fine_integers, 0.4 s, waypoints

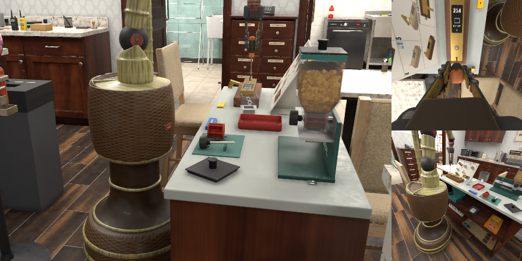R 417 431 1003, 0 0 -100, -94 -35 0, 31. Base. Camera 1109 -1416 1241, -45 83 -33, 88 48 0
41714,43074,100288,-25782,17906,-4,3062,0,0,0

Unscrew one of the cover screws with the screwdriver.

42038,43261,99854,-30489,7494,31,28,2,0,1
